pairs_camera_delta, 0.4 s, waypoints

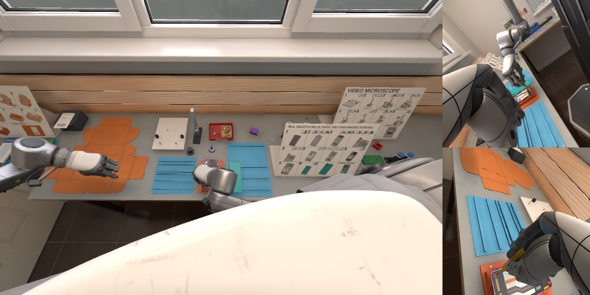R -86 160 745, -3 51 86, -74 -59 32, 4, tips 17 42 133, 26 62 135, 7 63 134, -11 36 73. L -410 108 626, 30 48 83, -95 15 26, 0, tips 23 -48 87, 19 -50 134, 6 -47 80, -11 -44 71. Base. Head -18 60. Camera 838, 0 -50 -87

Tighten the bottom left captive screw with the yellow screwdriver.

R: position x=+1 y=+2 z=+2 rotation rx=+0.8 ry=+7.2 rz=+11.1 grip=-4 thumb thumb_x=+3 thumb_y=+18 thumb_z=-7 index index_x=-2 index_y=-10 index_z=-3 middle middle_x=+0 middle_y=-10 middle_z=-5 ring ring_x=+0 ring_y=+0 ring_z=+0 | L: position x=+0 y=-1 z=+1 rotation rx=+0.0 ry=+0.0 rz=+0.0 thumb thumb_x=+0 thumb_y=+0 thumb_z=+0 index index_x=-1 index_y=-1 index_z=+0 middle middle_x=+0 middle_y=+0 middle_z=+0 ring ring_x=+0 ring_y=+0 ring_z=+0 | base forward=+0 left=+0 turn_left=+0.0 | head pan=+0.1 tilt=+0.0
